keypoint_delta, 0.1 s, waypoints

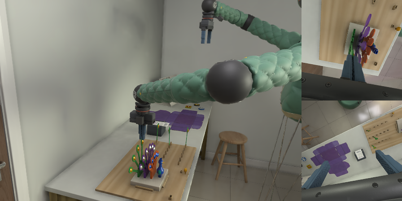R 342 24 1498, 0 100 0, -49 0 -87, 110. L -26 462 1028, 0 100 0, 95 -1 -32, 2. Camera 688, 1 26 96, 100 -3 0

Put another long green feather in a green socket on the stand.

R500500500500500501500500501 L500500500496500502504500499
